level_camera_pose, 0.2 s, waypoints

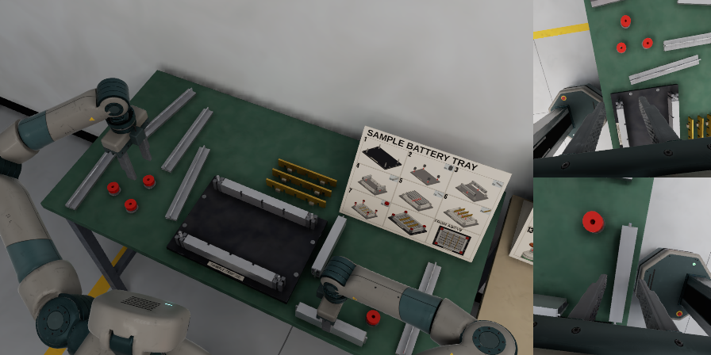R 129 1379 518, 0 100 0, -45 0 -89, 54. L -378 1127 850, 0 100 0, 45 0 89, 60. Base. Camera 1455, -3 81 58, 100 3 0
R532845380500600500455500411054 L405782462500600500545500589060 B500500500

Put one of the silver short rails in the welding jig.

R532853380500600500455500411054 L405782463
